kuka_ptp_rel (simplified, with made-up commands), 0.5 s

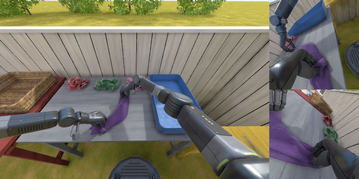R joints 70 -2 -76 34 98 -52 -55, 590 83 801, 1 5 -100, 22 97 5, 8, tips 15 37 123, 21 60 126, 3 61 125, -14 62 124, -30 66 111. L joints 86 71 -121 121 73 -22 -8, 343 218 801, 1 -3 -100, -50 87 -3, 10, tips 15 -35 124, 21 -59 127, 3 -61 126, -14 -64 123, -30 -64 111. Torso joints 294. Base. Head 0 43. Camera 95 2 1386, 70 0 -71, 0 -100 0

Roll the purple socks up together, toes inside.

R: PTP_REL {A1 -0.01, A2 0.04, A3 -0.01, A4 0.07, A5 -0.01, A6 0.01, A7 0.03}
R: GRIP(45.4)
R: SET_thumb({thumb_x 0.1, thumb_y -5.6, thumb_z 0.9})
R: SET_index({index_x -0.3, index_y 4.3, index_z -0.9})
R: SET_middle({middle_x 1.0, middle_y 5.5, middle_z -0.3})
R: SET_ring({ring_x 1.1, ring_y 2.5, ring_z -2.1})
R: SET_little({little_x 0.6, little_y 1.9, little_z -0.4})
L: PTP_REL {A1 0.24, A2 1.27, A3 -0.51, A4 0.15, A5 1.75, A6 0.21, A7 -2.59}
L: GRIP(46.8)
L: SET_thumb({thumb_x 0.3, thumb_y 3.3, thumb_z -0.5})
L: SET_index({index_x 0.0, index_y -3.9, index_z -1.4})
L: SET_middle({middle_x 0.4, middle_y -6.5, middle_z -1.4})
L: SET_ring({ring_x 1.0, ring_y -3.9, ring_z -1.0})
L: SET_little({little_x 1.3, little_y -6.2, little_z -1.0})
